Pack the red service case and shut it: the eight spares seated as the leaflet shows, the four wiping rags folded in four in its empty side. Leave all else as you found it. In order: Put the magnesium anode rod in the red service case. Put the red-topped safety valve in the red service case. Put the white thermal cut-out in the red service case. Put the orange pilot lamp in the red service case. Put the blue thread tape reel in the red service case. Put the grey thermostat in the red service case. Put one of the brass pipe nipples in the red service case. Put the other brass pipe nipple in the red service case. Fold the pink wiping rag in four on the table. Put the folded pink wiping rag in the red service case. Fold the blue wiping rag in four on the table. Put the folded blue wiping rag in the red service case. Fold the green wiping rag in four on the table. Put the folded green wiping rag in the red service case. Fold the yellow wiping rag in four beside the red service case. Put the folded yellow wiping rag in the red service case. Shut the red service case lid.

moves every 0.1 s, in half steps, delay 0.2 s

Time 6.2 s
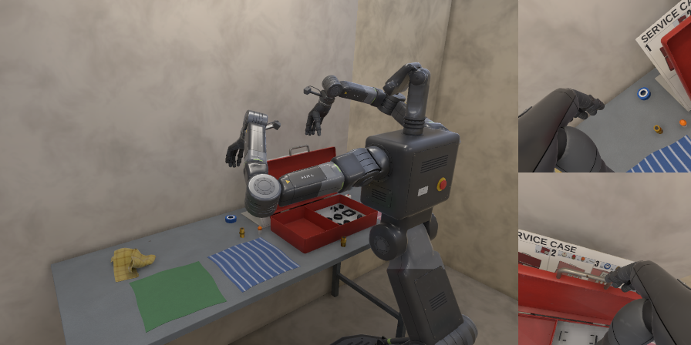C520 R560595636490597476474521594096t515488623i521606624m504606625r487607622l472604602e646564644 L486612567500600500554500416096t515512623i521394624m504394625r487393622l472396602e503602478

R484498517479526506500
R484500517477526507500
R486498517479528506500
R486498517478528504500
R486498517478528504500
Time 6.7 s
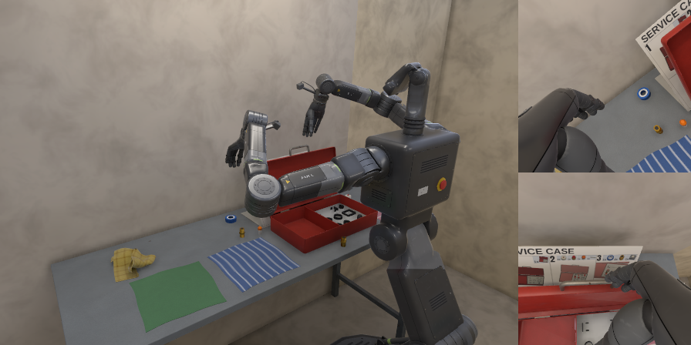C520 R554595640478590462495538592096t515488623i521606624m504606625r487607622l472604602e642567643 L486612567500600500554500416096t515512623i521394624m504394625r487393622l472396602e503602478

R484500517477528507500
R484498517479528506500
R486498515479528506500
R486498515479526506500
R489498512483522505500
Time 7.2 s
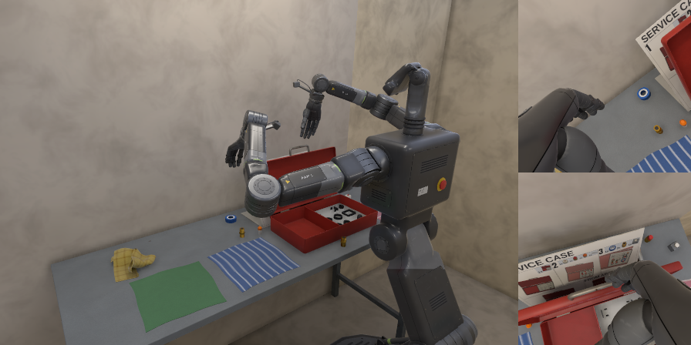C520 R549595644464580452514555582096t515488623i521606624m504606625r487607622l472604602e638569642 L486612567500600500554500416096t515512623i521394624m504394625r487393622l472396602e503602478

R494498508488516503500
R499498502494508502500
hold
hold
hold
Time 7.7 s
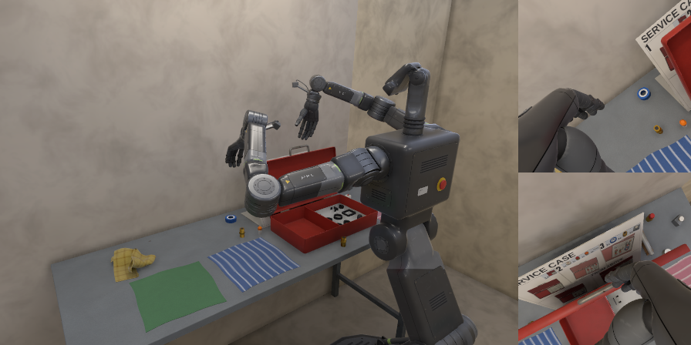C520 R546595646454573450525565571096t515488623i521606624m504606625r487607622l472604602e636571642 L486612567500600500554500416096t515512623i521394624m504394625r487393622l472396602e503602478

hold
hold
R506496498
hold
hold
R504496501
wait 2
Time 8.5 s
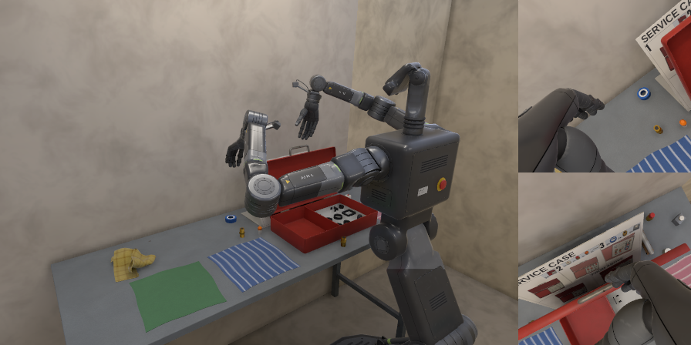C520 R546594646453572449525566571096t515488623i521606624m504606625r487607622l472604602e636571642 L486612567500600500554500416096t515512623i521394624m504394625r487393622l472396602e503602478

B498496500
B493485500
B487470499
B481458499
B479454498
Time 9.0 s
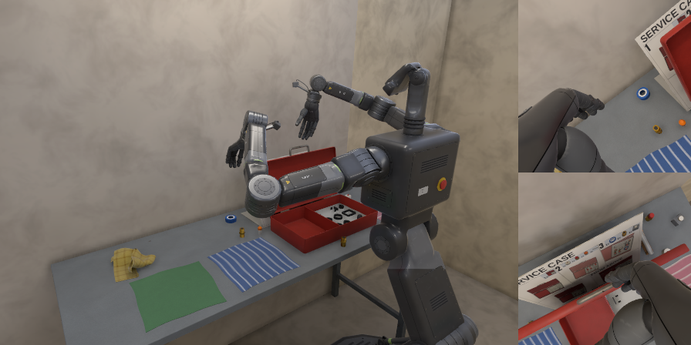C520 R547595646454573449525566571096t515488623i521606624m504606625r487607622l472604602e638571642 L487613567501600500554500416096t515512623i521394624m504394625r487393622l472396602e505602479

B480457499
B485468499
B493484500
hold
hold
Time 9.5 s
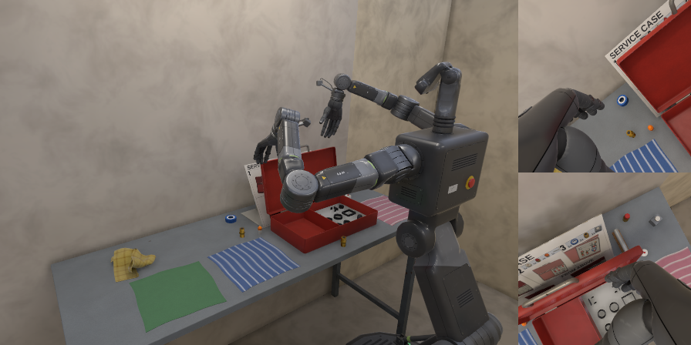C520 R575594651452572449525566571096t515488623i521606624m504606625r487607622l472604602e661571645 L514611572499600500553501415096t515512623i521394624m504394625r487393622l472396602e528602482

hold
hold
hold
hold
hold
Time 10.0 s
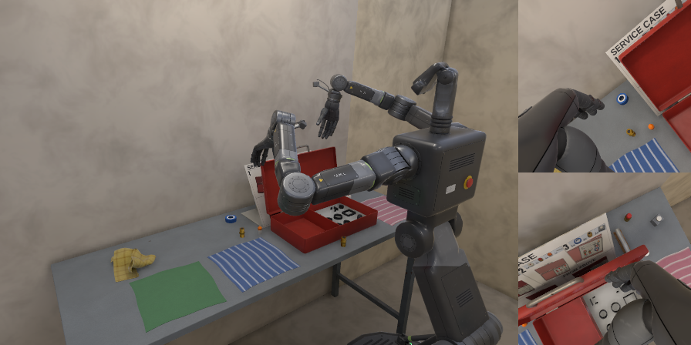C520 R570595650454573450526566571096t515488623i521606624m504606625r487607622l472604602e662571645 L510613572501600500554500416096t515512623i521394624m504394625r487393622l472396602e528602483

hold
hold
hold
hold
hold
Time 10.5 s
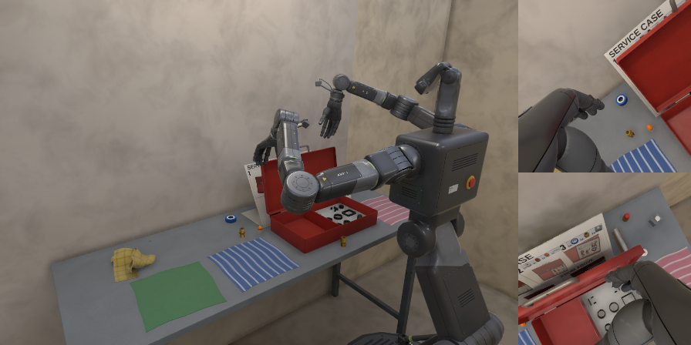C520 R572594651453572450525566571096t515488623i521606624m504606625r487607622l472604602e662571645 L512612572500600500554500416096t515512623i521394624m504394625r487393622l472396602e528602483

R505498496497500503500
R499498490493500504500
R496500485489500505500
R494498481484498509500e503502503
R495498476479498512500e510504507
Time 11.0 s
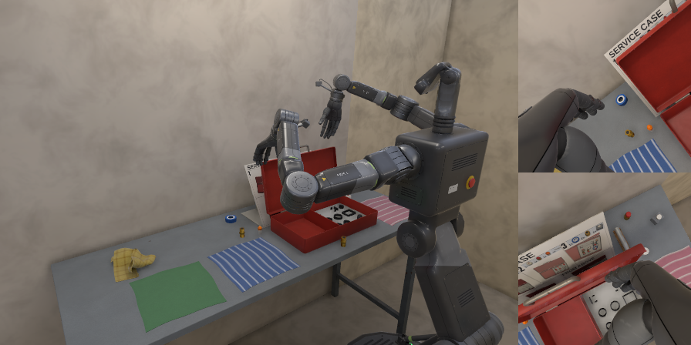C520 R572594650452571448524568570096t515488623i521606624m504606625r487607622l472604602e662571646 L512612572500600500554500416096t515512623i521394624m504394625r487393622l472396602e528602483

R496494472475500514500e513508509
R494490466471500515500e509514508
R491486461466500518500e511516509
R490480459460502520500e514516511
R492474459456504519500e518518511
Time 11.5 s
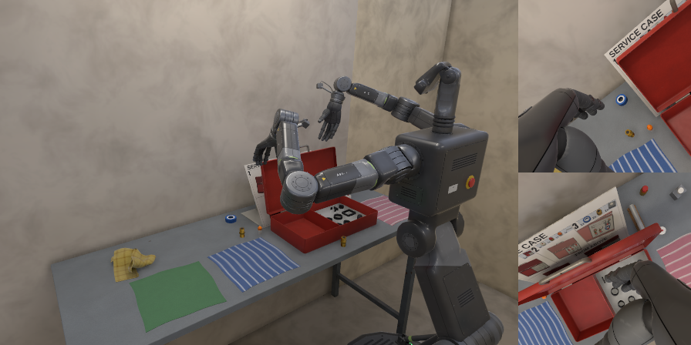C520 R570593643446555436517581556096t515488623i521606624m504606625r487607622l472604602e665573648 L512612572500600500554500416096t515512623i521394624m504394625r487393622l472396602e528602483

R496466457452504520500e518520513
R499458461445506520500e523524514
R500448465442506521500e520524513
R502442472437508518500e524526512
R506434479432510518500e529528512
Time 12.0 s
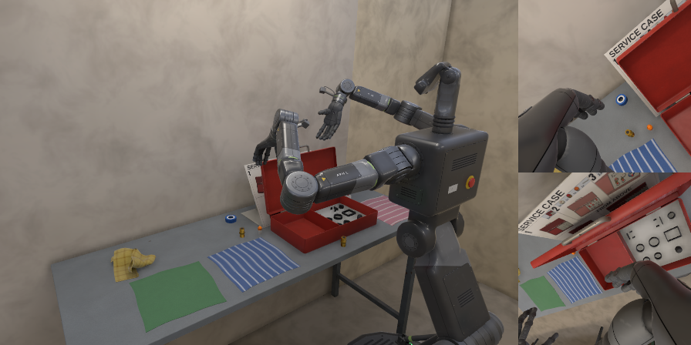C520 R567585632438517424503598520096t515488623i521606624m504606625r487607622l472604602e670578651 L512612572500600500554500416096t515512623i521394624m504394625r487393622l472396602e528601483

R510428491428512517500e533528513
R514424504423514514500e535528513
R518422520420514511500e532530511
R523420535415514508500e536532510
R525426551412514505500e534534509
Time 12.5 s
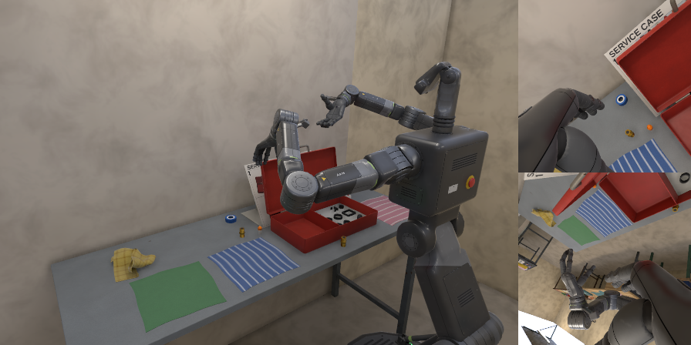C520 R567567629432465436488592463096t515488623i521606624m504606625r487607622l472604602e677584654 L512612572500600500554500416096t515512623i521394624m504394625r487393622l472396602e528601483

R526434567409514502500e536534508
R528448581408514498500e540534507
R531460593404512493500e543530506
R531480599404510491500e543530504
R530496604401508489500e542532502
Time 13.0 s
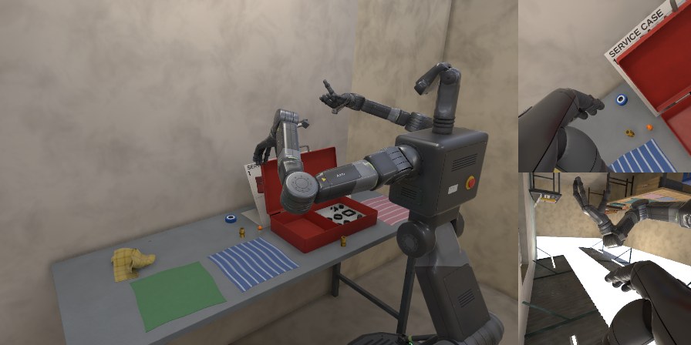C520 R572548645428432487477541412096t515488623i521606624m504606625r487607622l472604602e686592656 L512612572500600500554500416096t515512623i521394624m504394625r487393622l472396602e528602483

R528514602400506485500e540532501
R524528597399502483500e535530500
R515536581403498482500e527524498
R504544563405496480500e516526497
R491548540408490477500e508518498
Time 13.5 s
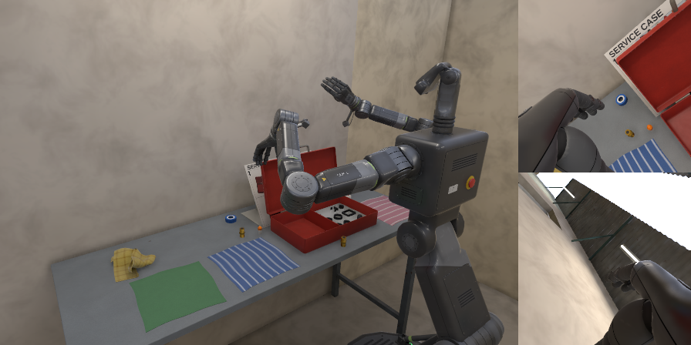C520 R578550672421456543472464411096t515488623i521606624m504606625r487607622l472604602e696599657 L512612572500600500554500416096t515512623i521394624m504394625r487393622l472396602e528602483

R481554514411484474500e498516499
R476554488414478471500e489514497
R480554466420474469500e490516495
R492558457423472466500e493514498
R512558455434472459500e510504499
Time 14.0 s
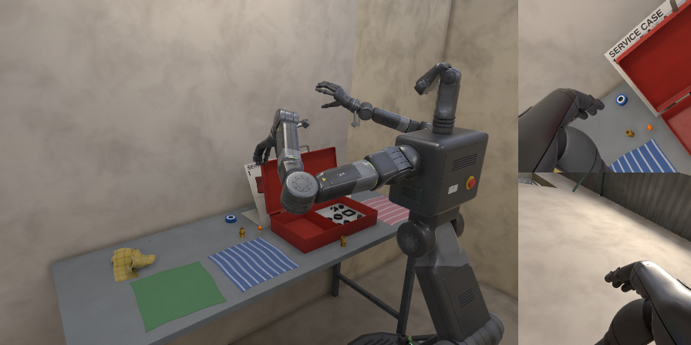C520 R575563682413507550466419452096t515488623i521606624m504606625r487607622l472604602e698603657 L512612572500600500554500416096t515512623i521394624m504394625r487393622l472396602e528602483

R543558475449478454500
R573550502468486453500
R600548523480494454500
R614542535489500455500
R624538539493502456500
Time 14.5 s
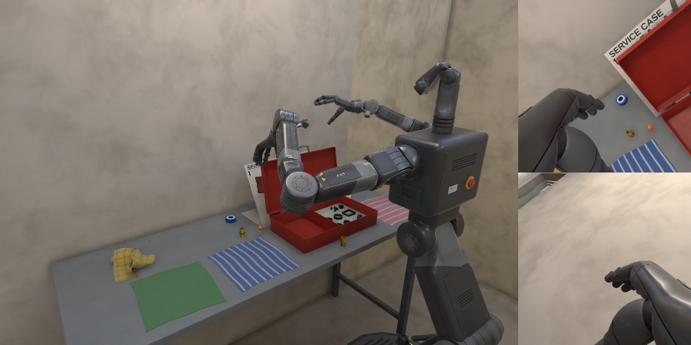C520 R579581673420559513440421491096t515488623i521606624m504606625r487607622l472604602e702603656 L512612572500600500554500416096t515512623i521394624m504394625r487393622l472396602e528602483

R625530535494502458500
R622526525495502462500
R620522517494502466500e566474483
R614518511493500469500 Le500498500
R604514505492500471500
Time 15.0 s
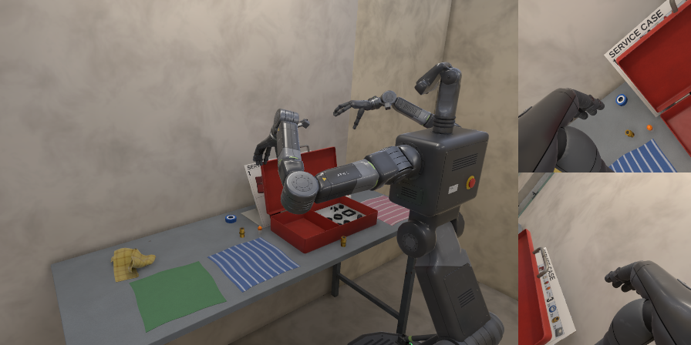C520 R609591681446584508416446497096t515488623i521606624m504606625r487607622l472604602e720598654 L512612572500600500554500416096t515512623i521394624m504394625r487393622l472396602e528602483

R594508500493500475500
R582510497494500479500
R572506496495500483500
R559504495496498487500
R548502494497498488500
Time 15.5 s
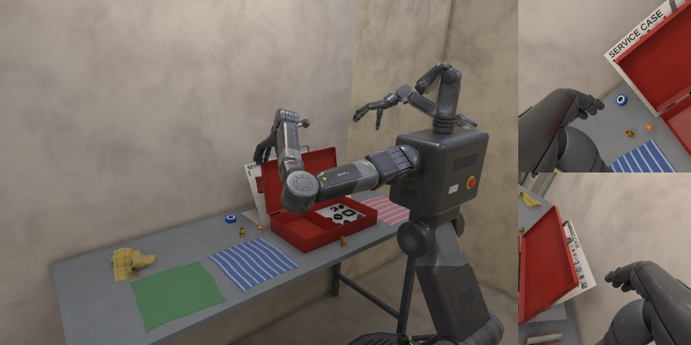C520 R633596682465594504406465499096t515488623i521606624m504606625r487607622l472604602e733594649 L512612572500600500554500416096t515512623i521394624m504394625r487393622l472396602e528602483

R536500496495500491500
R524500497
hold
R504500499499500498500
hold
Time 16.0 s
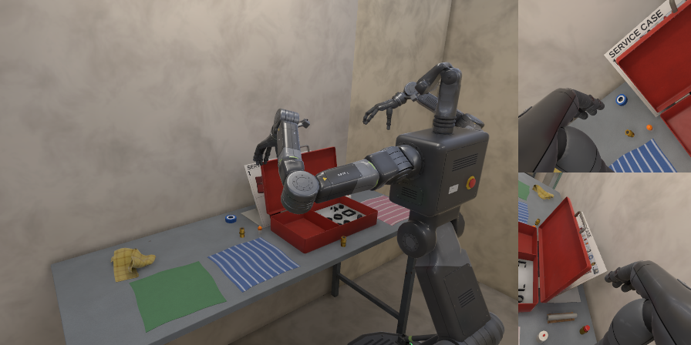C520 R646597681474597500403474500096t515488623i521606624m504606625r487607622l472604602e738593646 L512612572500600500554500416096t515512623i521394624m504394625r487393622l472396602e528602483

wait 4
R500498500
hold
hold
hold
R502500499 L502502499
R502510499e495522504 L502510499e500510500
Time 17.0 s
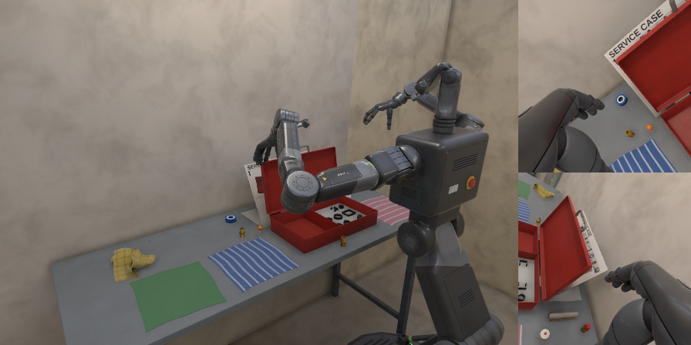C520 R646597681475597500403475500096t515488623i521606624m504606625r487607622l472604602e738593646 L512612572500600500554500416096t515512623i521394624m504394625r487393622l472396602e528602483

R502522499e490544507 L500522500e500524500
R499538498e486564508 L500534500e499538502
R500546500e488568508 L500544500e499542498
R500558500e490574507 L502556499e502542491
R500562500e492576507 L502562499e504538486
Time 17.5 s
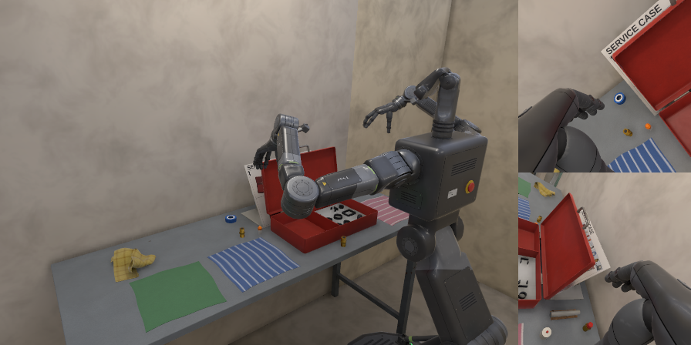C520 R646602680475597500403475500096t515488623i521606624m504606625r487607622l472604602e736600647 L512618572500600500554500416096t515512623i521394624m504394625r487393622l472396602e528605482

R500558500e492572507 L500558500e503536489
R500550500e492564507 L500550500e500536494
R500548500e492562507 L500548500e501534496
R500542500e492554507 L500542500e502524493
R501540502e493550506 L500540500e505508488
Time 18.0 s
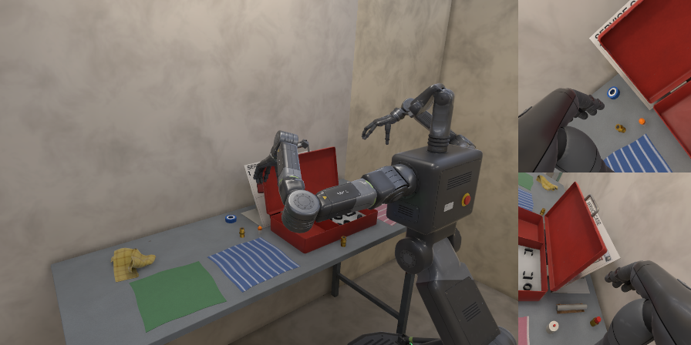C520 R646617681475597500403475500096t515488623i521606624m504606625r487607622l472604602e735618649 L512632572500600500554500416096t515512623i521394624m504394625r487393622l472396602e529615480

R501538502e494548508 L500538500e508494485
R502542499e494552508 L502540499e510490485
R502544499e494554508 L502542499500500500500e511494486
R500540500e492552509 L502536499e509502489
R500536500e492548509 L502538499e508506493
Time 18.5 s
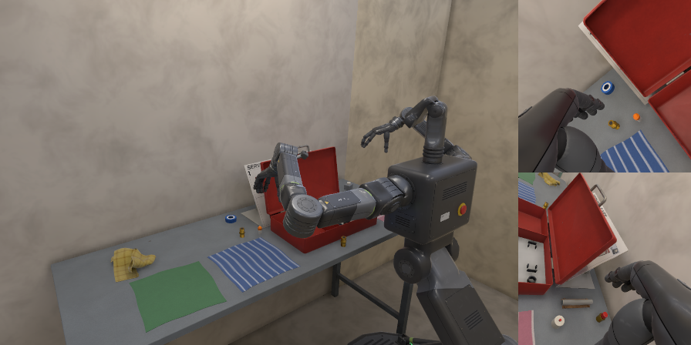C520 R646628681476597500403476500096t515488623i521606624m504606625r487607622l472604602e733631650 L512643572500600500553500416096t515512623i521394624m504394625r487393622l472396602e530617477

R500536500e493548510 L500536500e507510496
R502540499e493552510 L500540500e509514495
R502540499e491556511 L500538500e509518495
R502536499e489556514 L502534499e510520497
R501524498e486550517 L502524499e508522498
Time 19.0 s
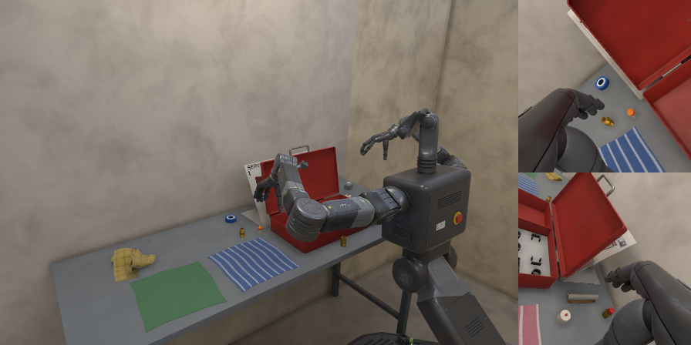C520 R646638681476597500403476500096t515488623i521606624m504606625r487607622l472604602e732644652 L512653572500600500554500416096t515512623i521394624m504394625r487393622l472396602e533619475

R501510498e485534513 L501514498e506516498
R501500498e490514507 L501500498
hold
hold
hold
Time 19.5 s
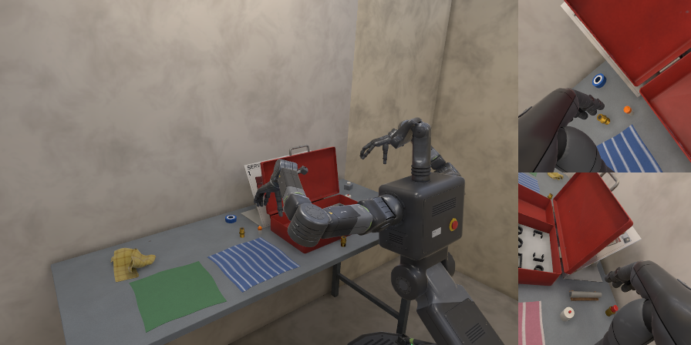C520 R646642681475597500403475500096t515488623i521606624m504606625r487607622l472604602e729654655 L512657572500600500554500416096t515512623i521394624m504394625r487393622l472396602e534623474

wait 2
Rr500499500
Ri501500500m501500500r500480501l501492504
Ri502500500m502500500r501448487l503463506
Ri502500500r502438457l507439486
Rr502459447l506447460
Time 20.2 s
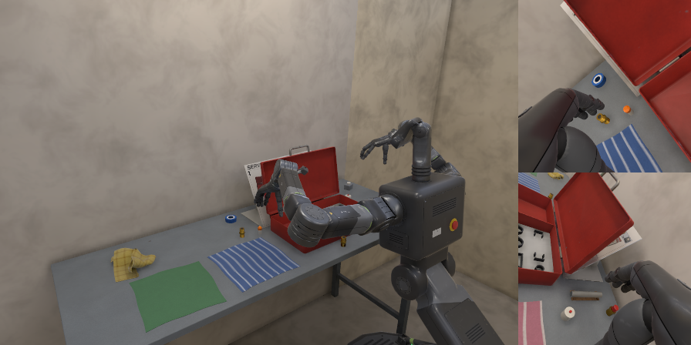C520 R646642681476597500403476500096t515488623i521606624m504606625r487601622l472603603e729654655 L512657572500600500554500416096t515512623i521394624m504394625r487393622l472396602e534623474

Rr502486461l505474456
Rr501499487l501496474
Rr500500498l500500492
R500500500500498500500t500502501i501494501m500497500r500500497l500501495
R489506505500494500500t500508501i500489501m500492500
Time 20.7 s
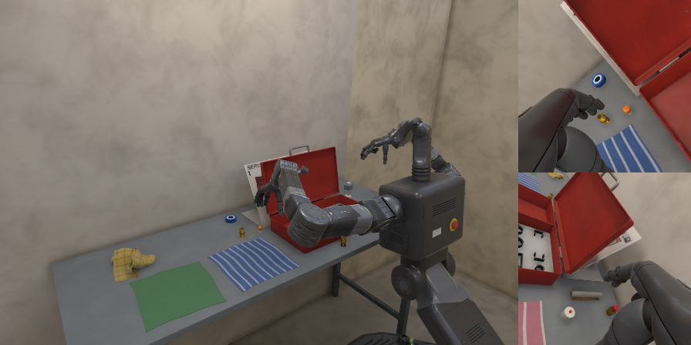C520 R646642681476597500403476500096t515488623i523606624m506606625r490540569l479538565e729654655 L512657572500600500554500416096t515512623i521394624m504394625r487393622l472396602e534623474

R474514512500490500500t500511501i500486501m500488500
R460524520500486500500t500512501i500488500m500488500l500500499
R451530525500482500500t500512500i500489500m500488500
R447534526500480500500t500512500i500489500m500488500
R445534526501478502500t500512500i500489500m500488500
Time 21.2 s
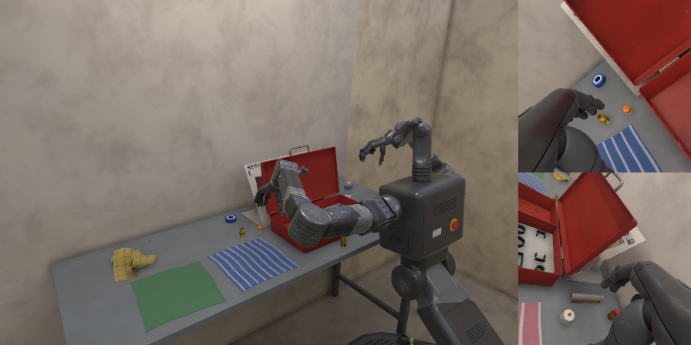C520 R642644683476597498403476494079t515499624i523590626m506594625r490540566l479539560e724656657 L513657572500600500554500416096t515512623i521394624m504394625r487393622l472396602e534623474

R447532526501480502500t500512500i500494500m501488500
R447532526500480500500t500509500i500495500m501495500
R447532526502480499500t500503500i500497500m500495500
R447532526502480499500t500503500
R447532526501480502500t500506499i500496499m500495499l500500499
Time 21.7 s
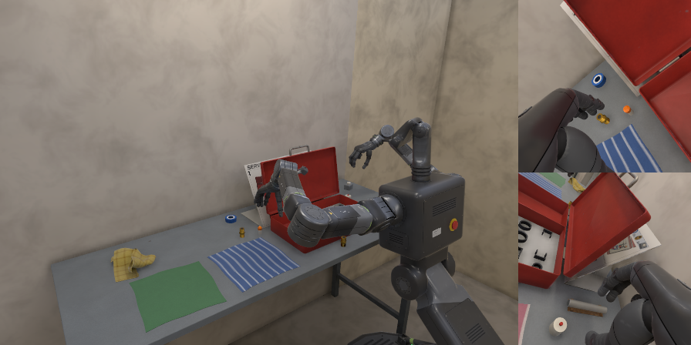C520 R630652689476597494405475479048t515515625i523577626m506578625r490540566l479539560e709658661 L512657572500600500554500416096t515512623i521394624m504394625r487393622l472396602e534623475

R448532523501480502500t500501500i500499500m500499500
R450534521500480500500
R451536516502482499500t500498500l501500500
R452540508502484499500
R455544503502488501500
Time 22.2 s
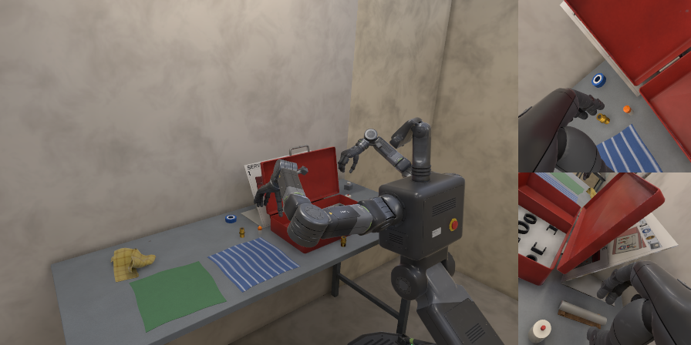C520 R615662695477597489411475461039t515520624i523574625m506574625r490540566l478539559e692657663 L512657572500600500554500416096t515512623i521394624m504394625r487393622l472396602e534623474

R456548498501490502500
R458548498500490500500
R457550494500488500500
R457546496500490500500
R465538496500492500500
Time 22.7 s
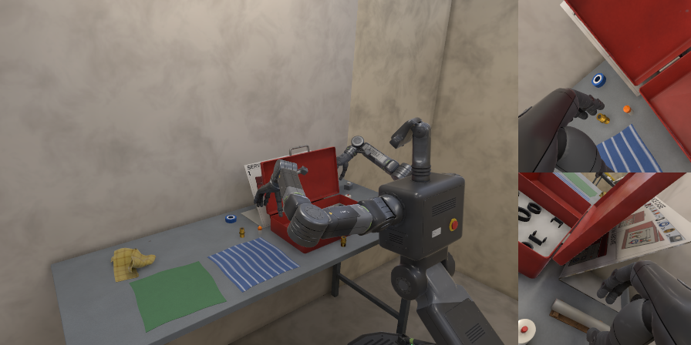C520 R603673696478597487416475451040t515519624i523574626m506574625r490540566l479539559e678657662 L512657572500600500554500416096t515512623i521394624m504394625r487393622l472396602e534623474

R478524496
R491512496502496501500
hold
hold
hold
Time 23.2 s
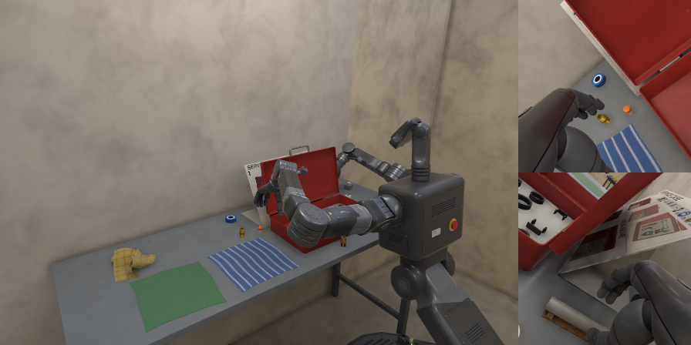C520 R595682695479597486420475446040t515519624i523574626m506574625r490540566l479539559e669656660 L512657572500600500554500416096t515512623i521394624m504394625r487393622l472396602e534623474

R502498499t500503500i500498500m500498500
R502502499t500507499i500496499m500497499
R502508499t500502500i500498500m500498500
R499510498t500506499i500496499m500497499
R499512498t500498501i500501501m500500501
R499510498498502501500i500501500
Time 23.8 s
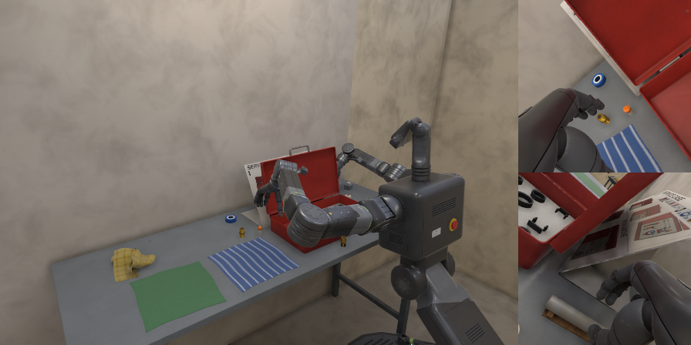C520 R595683695479597487420475445033t515524624i523571625m506572625r490540566l479539559e669656660 L512657572500600500554500416096t515512623i521394624m504394625r487393622l472396602e534623474

R501512498
R501510498
R501510498
R499508498
R499510498
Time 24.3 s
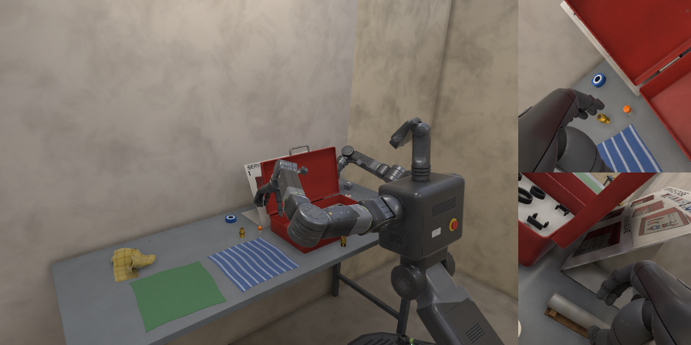C520 R594686695479597486419475446035t515522625i523572625m506572626r490540566l479539559e669658660 L512657572500600500554500416096t515512623i521394624m504394625r487393622l472396602e534623474

R499510498
R501510498
R501510498
R502510499
R500510500
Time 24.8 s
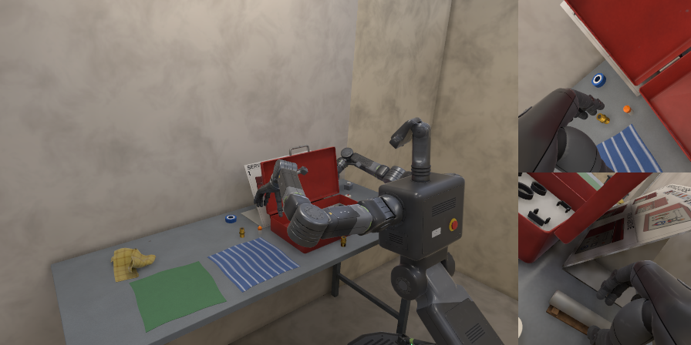C520 R593689695479597486419475446035t515522625i523572625m506572626r490540566l479539559e669660659 L512657572500600500554500416096t515512623i521394624m504394625r487393622l472396602e534623474

R499510498
R499510496
R501510498
R501510498
R499510498
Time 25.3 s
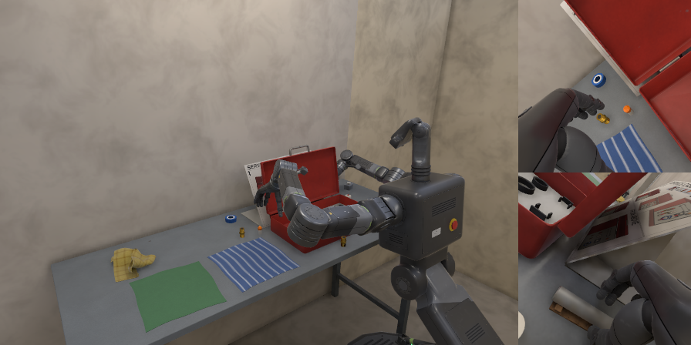C520 R593692694479597486419475446035t515522625i523572625m506572626r490540566l479539559e668661659 L512657572500600500554500416096t515512623i521394624m504394625r487393622l472396602e534623474

R499506498
hold
hold
hold
hold
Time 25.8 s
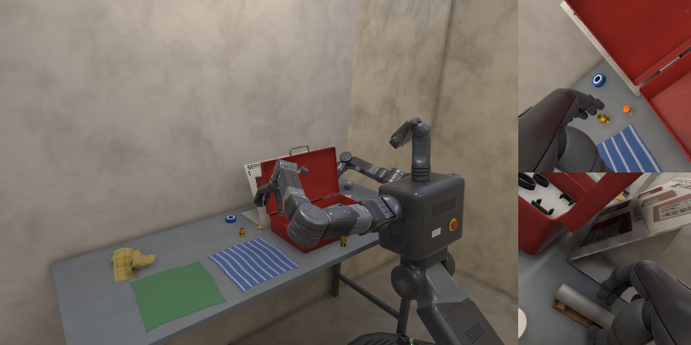C520 R593694694479597486419475446035t515522625i523572625m506572626r490540566l479539559e668662658 L512657572500600500554500416096t515512623i521394624m504394625r487393622l472396602e534623474

hold
R504498499
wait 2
Rt500501500m500498500
Rt500506500i500496501m500494500
Ri500496501
Rt500506500i500495500m500494500
Rt500505500i500493500m500494500
Rt500505500i500493500m500494500
Rt500502500i500493500m500494500
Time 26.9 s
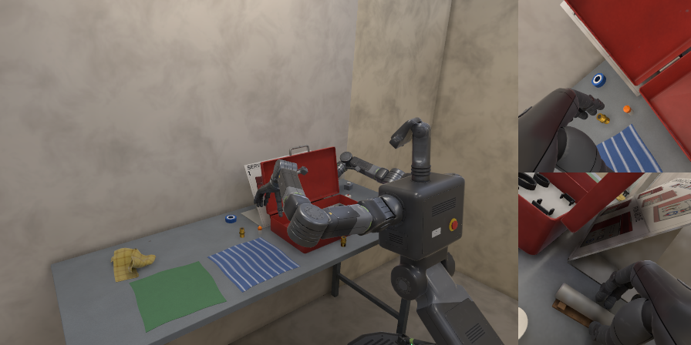C520 R593694694479597486419475446024t515528625i523568626m506566626r490540566l479539559e668662658 L512657572500600500554500416096t515512623i521394624m504394625r487393622l472396602e534623474

Rt500500499i500492499m500499499
Rt500508498i500496499m500496498
Rt501518495i499494497m500493496r500500498l500500498
Rt502526492i498491496m499490496r500500497
Ri498490496m499489495r500500497l500500497
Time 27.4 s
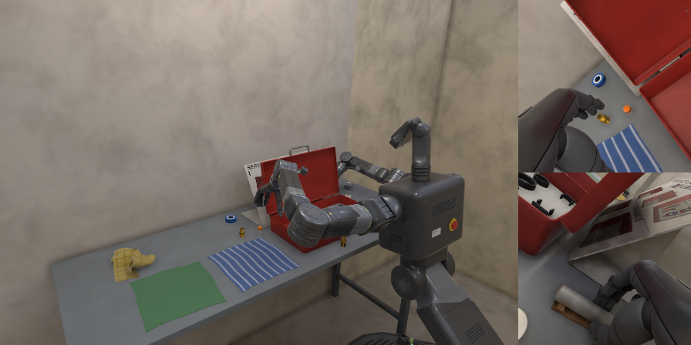C520 R593694694479597486419475446018t515528625i524560626m506561626r490540566l479539559e668662658 L512657572500600500554500416096t515512623i521394624m504394625r487393622l472396602e534623474

Ri498489496r500500497
Rt503523492r500500497l501501498
Rr500500497l501501498
hold
R502498499r500500497l500500498
R504490499
R506482500r500501498l500500498
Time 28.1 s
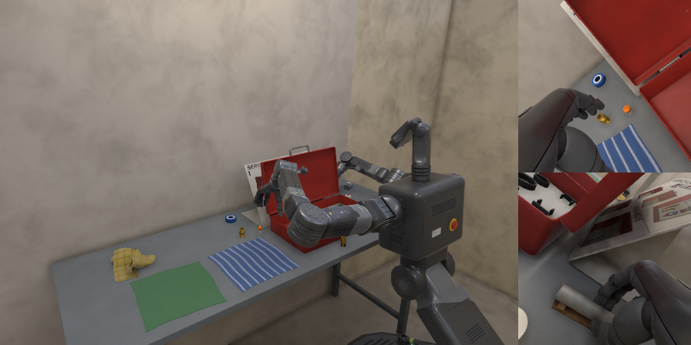C520 R593694694479597486419475446015t515530625i524560625m506561625r490540560l479540554e668662658 L512657572500600500554500416096t515512623i521394624m504394625r487393622l472396602e534623474

R509472504
R512466505
R514464504r499501499l500501499
R516464504
R518466505e512480507
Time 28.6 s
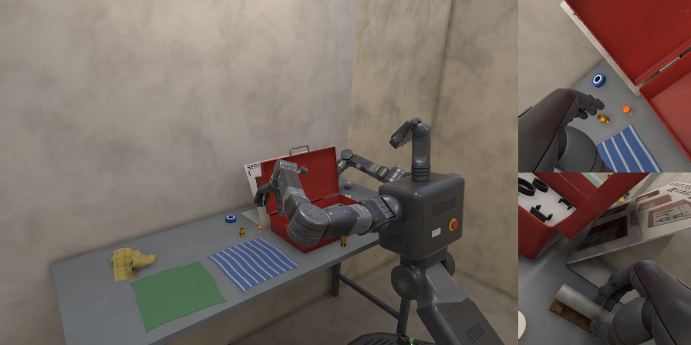C520 R594690695479597486419475446015t515531625i524560625m506561625r491541558l479540552e669660659 L512657572500600500554500416096t515512623i521394624m504394625r487393622l472396602e534623474

R518468505r500501499l500501499
R519468507
R518468505
R519468507
R518470505
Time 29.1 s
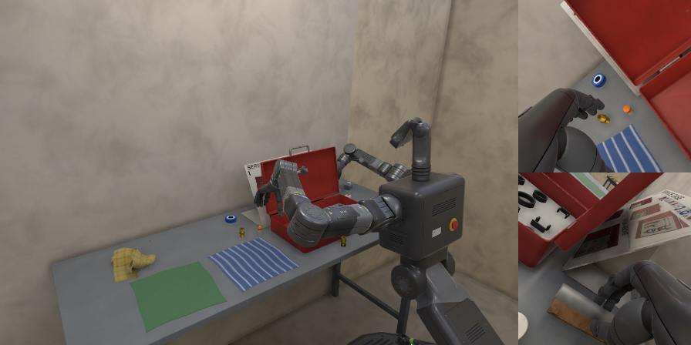C520 R597683696479597486419475446015t515531625i524560625m506561625r490542556l478542551e672656661 L512657572500600500554500416096t515512623i521394624m504394625r487393622l472396602e534623474

R518474503
R513480502
hold
hold
hold
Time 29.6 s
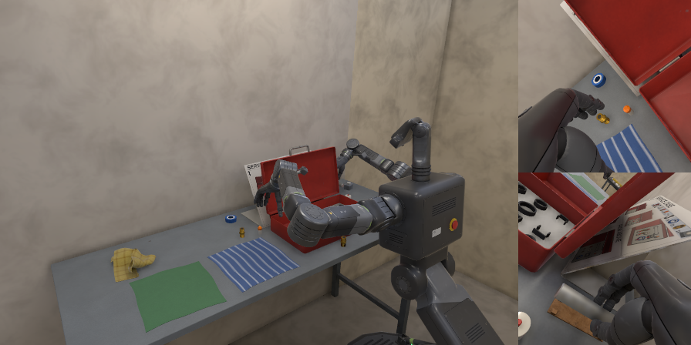C520 R601676697479597486419475446015t515531625i524560625m506561625r490542556l478542551e673654662 L512657572500600500554500416096t515512623i521394624m504394625r487393622l472396602e534623474

hold
R506496498500502500500
R518492497499508498500
R532486495501518498500
R548480492501526498500
R559476489501532498500
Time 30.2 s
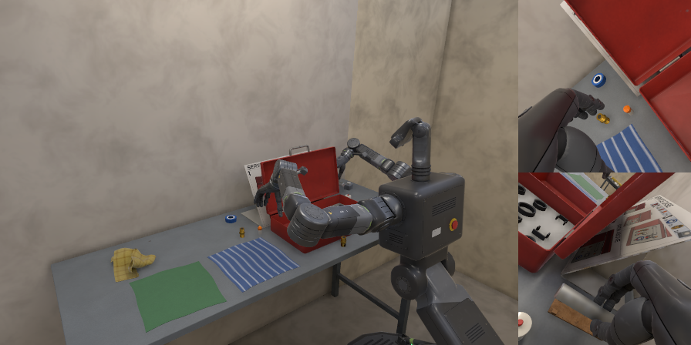C520 R602675697479597486418475448015t515531625i524560625m506561625r490542556l478542551e675655662 L512657572500600500554500416096t515512623i521394624m504394625r487393622l472396602e534623474

R563476486501536498500t504523492r500501500
R555476482501536498500
R545482470501536498500
R534484459499534498500e580514487
R525490449499536498500
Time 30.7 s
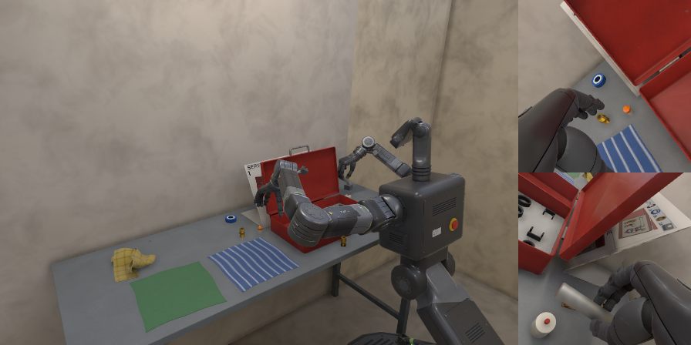C520 R615671695479598494407478472015t516530625i524560625m506560625r490543556l478542551e697663662 L512657572500600500554500416096t515512623i521394624m504394625r487393622l472396602e534623474

R517492445499536498500m500491496
R516494441499536498500
R516494439499534498500
R516494439498534499500
R514494442498536499500
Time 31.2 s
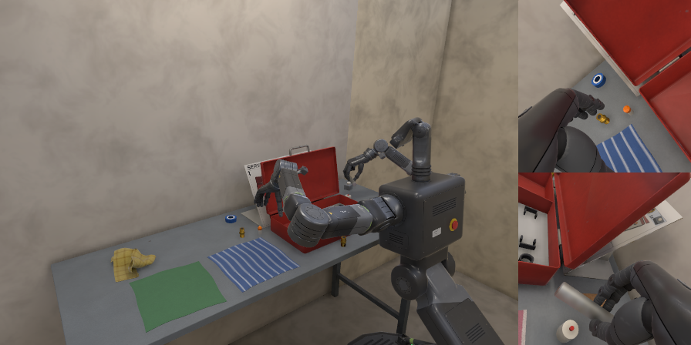C520 R621669683480598500402480501015t516530625i524560625m507560625r490543556l478542551e714666658 L512657572500600500554500416096t515512623i521394624m504394625r487393622l472396602e534623475

R512494442499536498500
R508494441499536498500
R495496441499536498500
R479496442497536497500
R460500441497534497500t502524491
